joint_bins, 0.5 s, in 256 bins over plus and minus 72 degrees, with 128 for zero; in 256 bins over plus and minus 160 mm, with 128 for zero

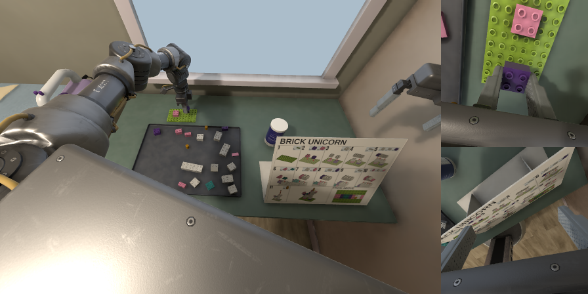R joints 131 30 -127 96 -72 33 150, 544 -287 387, 0 0 -100, 0 -100 0, 110. L joints 80 30 -114 39 -65 16 36, 628 446 57, -1 0 -100, 93 36 0, 30. Torso joints 762. Head 23 58. Camera 114 26 693, 48 20 -85, 39 -92 0

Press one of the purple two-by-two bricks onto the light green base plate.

128 128 128 128 128 128 128 255 128 127 128 127 128 129 128 57 128 128 128
